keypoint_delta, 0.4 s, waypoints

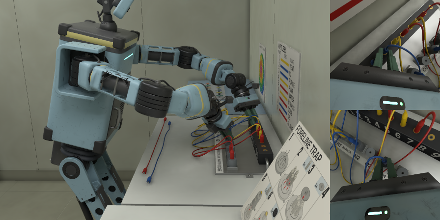R 221 503 1410, 47 80 37, 61 2 -80, 13. L 358 497 1550, 30 77 -56, -88 0 -47, 13. Base. Camera 570, -1 26 96, 100 5 0

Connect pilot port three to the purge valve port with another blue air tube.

R497499499493498513512498489 L499498503488500491513500505 B500500500
